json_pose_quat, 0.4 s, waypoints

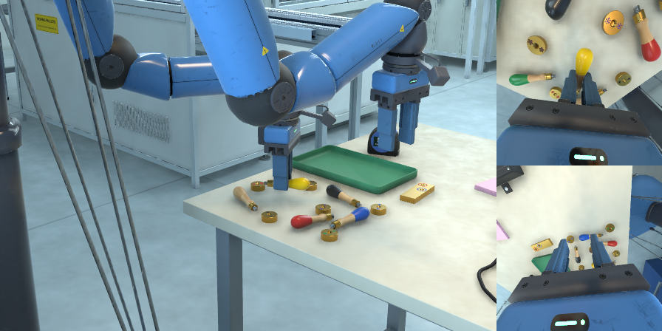R 539 -174 977, 2 3 -100, -100 -6 -2, 42. L 474 59 841, 0 -1 -100, -80 -60 1, 15. Camera -339 -978 1352, 54 77 -34, 82 -58 -1
{"right": {"position": [0.539, -0.174, 0.977], "rotation": [0.018, -0.729, 0.684, 0.002], "gripper": 0.042}, "left": {"position": [0.474, 0.059, 0.841], "rotation": [0.005, 0.895, -0.446, 0.004], "gripper": 0.015}}

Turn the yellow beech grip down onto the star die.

{"right": {"position": [0.481, -0.137, 0.982], "rotation": [0.091, -0.904, 0.418, -0.011]}, "left": {"position": [0.436, 0.035, 0.881], "rotation": [0.179, 0.802, -0.557, 0.122], "gripper": 0.000}}
